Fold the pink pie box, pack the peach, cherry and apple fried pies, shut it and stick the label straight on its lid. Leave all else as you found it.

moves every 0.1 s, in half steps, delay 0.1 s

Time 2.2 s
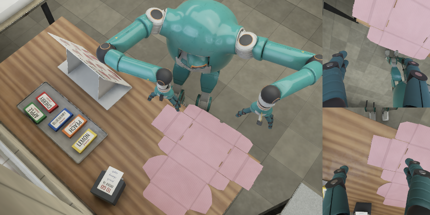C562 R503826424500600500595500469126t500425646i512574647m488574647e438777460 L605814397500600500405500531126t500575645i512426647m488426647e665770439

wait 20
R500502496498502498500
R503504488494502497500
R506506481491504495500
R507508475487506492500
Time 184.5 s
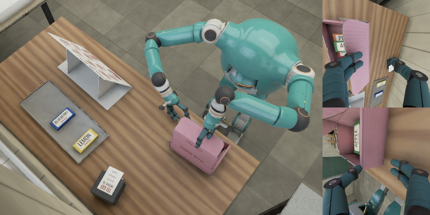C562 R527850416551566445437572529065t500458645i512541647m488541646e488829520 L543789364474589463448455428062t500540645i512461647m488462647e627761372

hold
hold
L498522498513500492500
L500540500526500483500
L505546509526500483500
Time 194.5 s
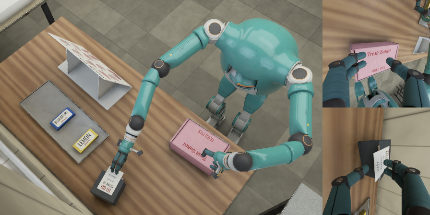C562 R450846347462546420480411458034t500474645i512525647m488525647e498811463 L552818351460587531431450552045t500532645i512469646m488469647e640792360

R491502495i500495500m500495500
Rt500505500i500495500m500495500
Rt500505500i500495500m500495500
Rt500504500i500495500m500495500
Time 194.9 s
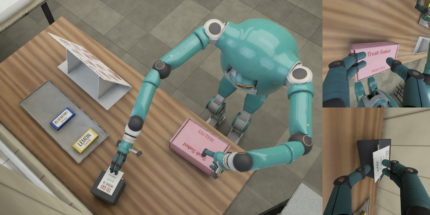C562 R449846346463546420480411458025t500479645i512520647m488521647e499811462 L552818351460587531431450552045t500532645i512469646m488469647e640792360

Rt500504500i500495500m500495500
Rt500504500i500495500m500495500
Rt500504500i500495500m500495500
Rt500504500i500495500m500495500
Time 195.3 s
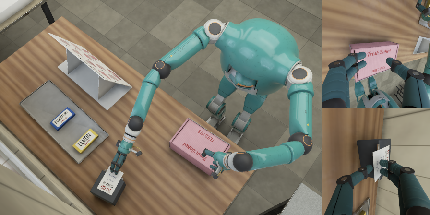C562 R449846346462546420480411458014t500484645i512515647m488515647e499811462 L552818351460587531431450552045t500532645i512469646m488469647e640792360

Rt500504500i500495500m500495500
Rt500504500i500495500m500495500
Rt500504500i500495500m500494500
Rt500504500i500495500m500494500
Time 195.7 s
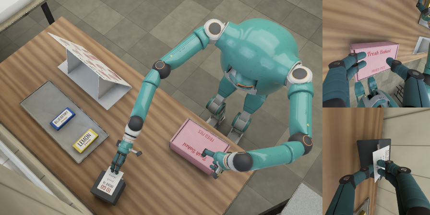C562 R449846346462546420480411458004t500489645i512509647m488509647e499811462 L552818351460587531431450552045t500532645i512469646m488469647e640792360

R500498500t500501500i500499500m500498500
R500484500t500504498i500496498m500497498
R498466500t500508496i500494497m500494497
R500454502t500510495i500492496m500493496
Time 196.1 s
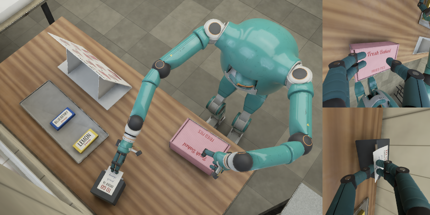C562 R449843346462546420480411458000t500490645i512507647m488506647e499810462 L552818351460587531431450552045t500532645i512469646m488469647e640792360

R505452507
R510440517t500509496i500493497m500493497
R514432530t500508497
R521434543
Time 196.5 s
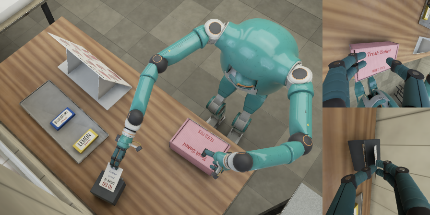C562 R450832349462546420480411458000t500492644i512505646m488506646e496805466 L552818351460586531431450552045t500532645i512469646m488469647e640792360

R528438554502500498500
R534448567
R539456577502500498500
R542462586504500497500
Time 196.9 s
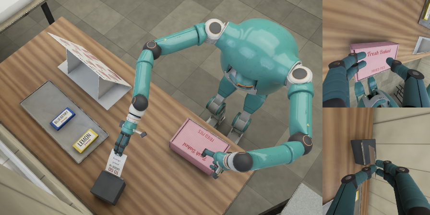C562 R457819362462547420480412457000t500493644i512505646m488506646e488798480 L552818351460586531431450552045t500532645i512469646m488469647e640792360

R540466584
R526482552
R510496517
hold
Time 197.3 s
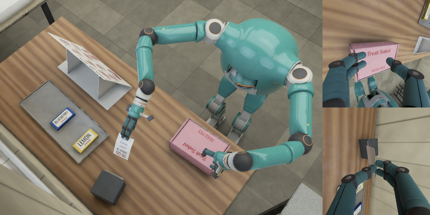C562 R463813376463549421479413456000t500493644i512505646m488506646e484793496 L552818352460586531431450552045t500532645i512469646m488469647e640792360

hold
R545500514502504500500
R591500528502508498500
R611500534502510498500
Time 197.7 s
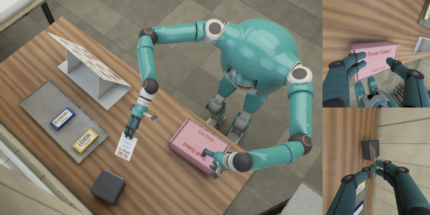C562 R470814378461550422478413455000t500493644i512506646m488506646e483792497 L552818351460587531431450552045t500532645i512469646m488469647e640792360

R611502534502510498500 L500500502
R611502534500510498500 L498502516
R611502534500510498500 L498504532
R611502532502510500500 L499504538500498500500
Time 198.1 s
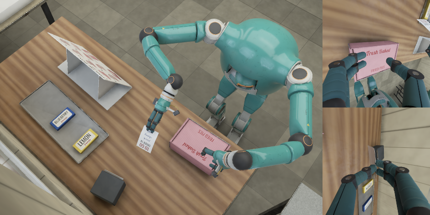C562 R493814386456551426474414457000t500493644i512506646m488506646e484792496 L551818354460587531431450552045t500532645i512469646m488469647e641793360

R611502528502510498500 L499504538
R608502520502508498500 L499504540500498500500
R603506511502508498500 L497502538
R603506499502506500500e538494404 L499502522
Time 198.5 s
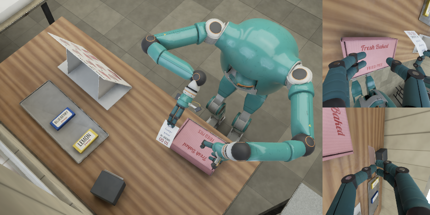C562 R516815392452552429470414457000t500493644i512506646m488506646e487792484 L551819362460587530430450551045t500532645i512469646m488469647e643794359

R600506486502504500500e548466405
R596508474e558446410 L500500500
R593508467e565438417
R589510463e574436423
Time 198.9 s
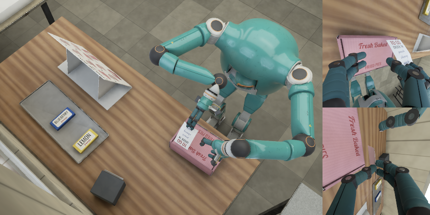C562 R537817389450552431469415458000t500493644i512506646m488506646e497786464 L551819364460587530430450551045t500532645i512469646m488469647e644794359

R583508464e577436435 Le498502500
R551506478e551462464 Le502494500
R519500492
hold
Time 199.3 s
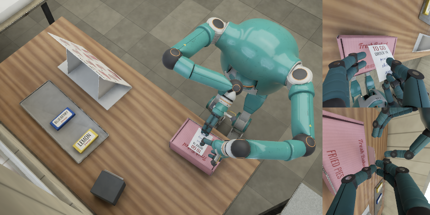C562 R551818384450553431469415457000t500493644i512506646m488506646e512774451 L551819364460587530430450551045t500532645i512469646m488469647e644793359

hold
R498526498 L480514500
R498550498 L461528503
R500554504e505516491 L455534508
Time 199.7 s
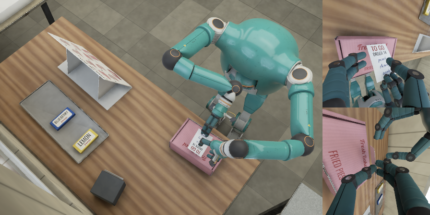C562 R551822384450553431469415457000t500493644i512506646m488506646e512776451 L548821364460587530430450551045t500532645i512469646m488469647e642794359

R505544509498500500500e511498489 L460530511
R509536511e511498489 L470528514
R510534513e507512489 L474528517
R505520509 L475530521
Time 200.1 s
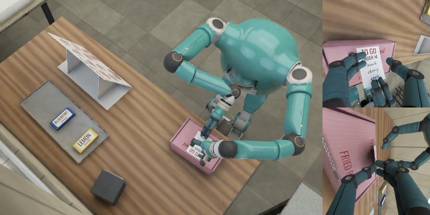C562 R552831385450552431469415458000t500493644i512506646m488506646e513778449 L540828367460587530430450551045t500532645i512469646m488469647e635797361

R502506502 L475530519
L480528518
L488532515
L493530509
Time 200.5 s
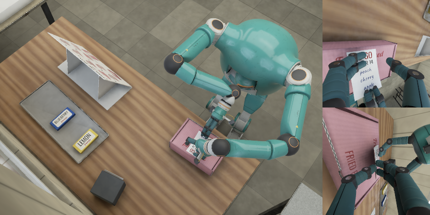C562 R553833386450552431469415458000t500493644i512506646m488506646e514779448 L535834371460587530430450551045t500532645i512469646m488469647e631800362

L498530504
L500528502
L500534500m500498501
L500532502i500495502m500495501
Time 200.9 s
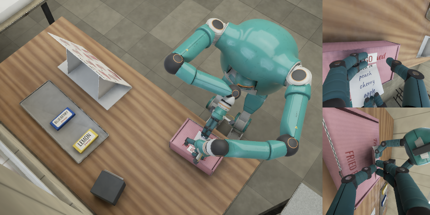C562 R553833386450552431469415458000t500492645i512505646m488505646e514779448 L535838371460587529430450551040t500532645i512474645m488474645e631803362

Li500492503m500492502
Li500489503m500489503
Li500487504m500488504
Rt500507497i500495498m500494498 Li500486504m500486504
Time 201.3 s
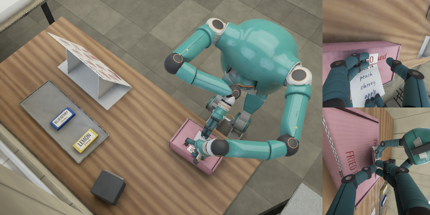C562 R553833386450552431469415458000t500492645i512505646m488505646e514779448 L535838371460587529430451551038t500532645i512476644m488476644e631803362

R502498502t500502499i500498499m500498499 Li500485504m500485504
R503498504t500499500i500501500m500501500e506482499 Li500484504m500484504
R503498506t500498500i500502500m500502500e510478499 Li500482504m500483504
R503498504t500498499i500504500m500504500e510476499 L500530502502500500500i500481504m500482503
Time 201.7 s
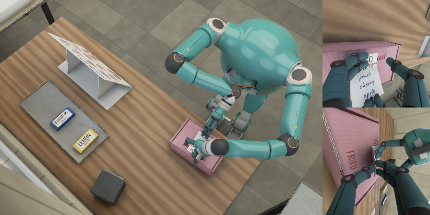C562 R553833387450552431469415458000t500489646i512506646m488505646e514778448 L535838371460587529430450551040t500532645i512474645m488474645e631803362

R503502506t500498499i500505500m500505500 Li500481504m500482503
R503500504t500490498i500513500m500514500 Li500480504m500481503
R503500504t500488498i500513500m500513500 Lm500480503
R503498504t500489498i500511501 Li500479503m500479503
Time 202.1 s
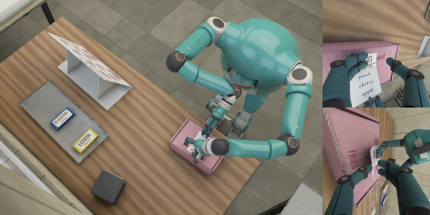C562 R554833387450552431469415458017t500479646i512514646m488514646e516776447 L535838371459587529430450551041t500532645i512473646m488473646e631802362

R505500507 Li500478503m500479503
R505500509 Li500477503m500478503
R507498509t500502498i500501500 Li500477503m500477502
R507498507t500503499 Li500476503m500477502
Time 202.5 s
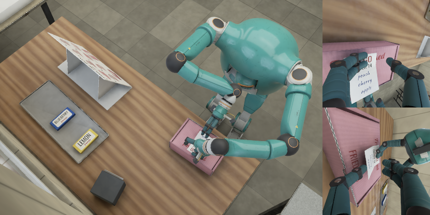C562 R554833388450552431469414458034t500470645i512522647m488521646e516776447 L535837372459587529430450551042t500532645i512472646m488472646e631802362

R507498507t500505499 Li500476503m500476502
R502502502t500505501 Li500476502
R500502500 Li500476502m500476502
R500502500 Li500475502
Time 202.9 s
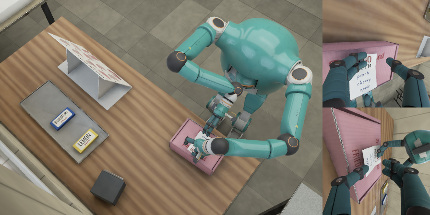C562 R555833390450552431469415458029t500475645i512522647m488521646e517775447 L534837372459586529430450551044t500532645i512471646m488471646e631802362

R500502502e506494499 Lm500476502
R502502502e508486499 Li500475502m500476502
Re510482499 Li500475502m500475502
R500502500e510484499 Li500474502
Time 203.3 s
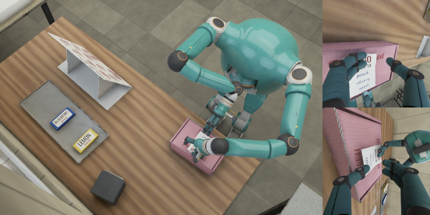C562 R556833391450552431469415458028t500477645i512522647m488521646e517774447 L534837372459586529431450551044t500532645i512470646m488470646e631802362

R500500500e510484499
R502502500e504496499
Lm500475501
hold
